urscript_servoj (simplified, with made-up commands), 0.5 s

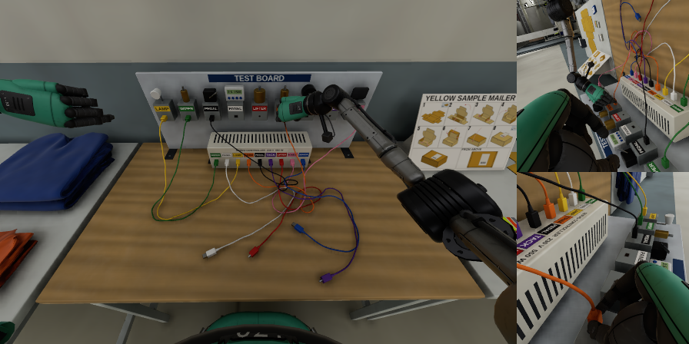R joints 62 21 -42 58 78 -50 -104, 720 -96 206, 78 5 -62, -11 99 -6, 2, tips 17 34 123, 16 58 125, 6 45 63, -10 43 56, -22 42 51. L joints 42 94 -36 99 151 -58 -144, 488 358 351, 83 -27 -49, 34 94 6, 12, tips 16 -28 124, 15 -65 126, 6 -43 74, -10 -40 66, -21 -39 59. Torso joints 310. Base. Head 0 43. Camera 106 0 566, 69 0 -73, 0 -100 0
right: servoj([1.0885, 0.3593, -0.7400, 1.0177, 1.3542, -0.8720, -1.8201])
right: rq_move(249)
right: set_thumb([0.017, 0.034, 0.123])
right: set_index([0.016, 0.058, 0.125])
right: set_middle([0.006, 0.045, 0.063])
right: set_ring([-0.010, 0.043, 0.056])
right: set_little([-0.022, 0.042, 0.051])
left: servoj([0.7373, 1.6468, -0.6243, 1.7337, 2.6428, -1.0171, -2.5048])
left: rq_move(224)
left: set_thumb([0.016, -0.028, 0.124])
left: set_index([0.015, -0.065, 0.126])
left: set_middle([0.006, -0.043, 0.074])
left: set_ring([-0.010, -0.040, 0.066])
left: set_little([-0.021, -0.039, 0.059])
set_torso([0.310])
set_base([0.000, 0.000, 0.0000])
set_head([-0.0004, 0.7521])

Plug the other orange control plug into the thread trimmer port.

right: servoj([1.1287, 0.3257, -0.7382, 0.9305, 1.3618, -0.8813, -1.8758])
right: rq_move(255)
right: set_thumb([0.020, 0.066, 0.108])
right: set_index([0.023, 0.026, 0.108])
right: set_ring([-0.010, 0.042, 0.056])
left: servoj([0.7374, 1.6293, -0.6160, 1.7247, 2.6225, -1.0227, -2.4907])
left: set_thumb([0.016, -0.027, 0.124])
left: set_index([0.016, -0.065, 0.126])
left: set_ring([-0.010, -0.041, 0.066])
left: set_little([-0.022, -0.039, 0.060])
set_base([0.000, 0.000, -0.0001])
